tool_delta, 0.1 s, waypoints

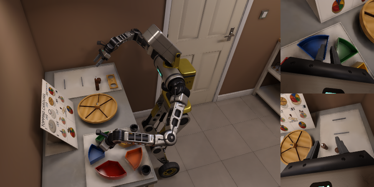R -300 951 1368, -66 70 -27, -38 0 92, 52. L -206 1109 752, -57 78 27, 44 1 90, 20. Base. Camera 1188, 2 68 74, 100 -3 0

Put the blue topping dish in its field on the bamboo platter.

R500500501 L497500507501500500500 B500500500
